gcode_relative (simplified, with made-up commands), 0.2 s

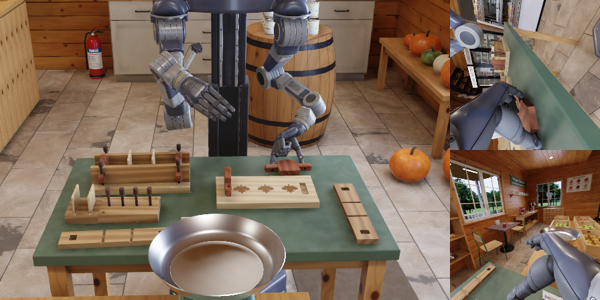R 572 -30 323, 15 75 -65, 93 11 34, 96, tips 15 -12 123, 21 106 124, 4 106 125, -13 107 122, -28 104 102. L 290 189 14, 67 3 -74, -5 100 0, 63, tips 15 6 124, 15 -99 126, 6 -44 74, -10 -40 66, -21 -40 59. Base. Camera 2015 -79 895, -90 3 -43, 3 100 0

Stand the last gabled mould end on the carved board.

T2 G91 G1 X-0.2 Y0.2 Z-1.0 A0.0 B0.0 C0.0 S58.3
T2 M100 (thumb) -0.1 -4.3 0.0
T2 M100 (index) -0.1 4.1 0.0
